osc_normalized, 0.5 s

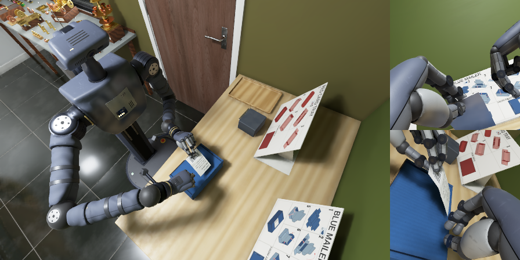R 537 -76 154, 5 20 -98, 26 94 20, 4, tips 15 37 125, 23 56 125, 7 57 125, -10 40 66, -22 39 59. L 483 31 172, 87 -29 -40, -44 -8 -89, 0, tips 15 -40 124, 24 -51 126, 6 -53 125, -10 -43 56, -22 -42 51. Base. Camera 778 -205 969, -39 37 -84, 79 60 -9

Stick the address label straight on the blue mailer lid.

[0.000, 0.000, 0.000, 0.000, 0.000, 0.000, 0.91, 0.000, 0.000, 0.000, 0.000, 0.000, 0.000, 0.000, 0.000, 0.000, 0.000, 0.000, 0.000, 0.000, 0.000, 0.000, -0.023, -0.182, -0.127, -0.011, 0.003, 0.001, 1.00, 0.000, 0.000, 0.000, 0.000, 0.000, 0.000, 0.000, 0.000, 0.000, 0.000, 0.000, 0.000, 0.000, 0.000, 0.000, 0.000, 0.000, 0.000]
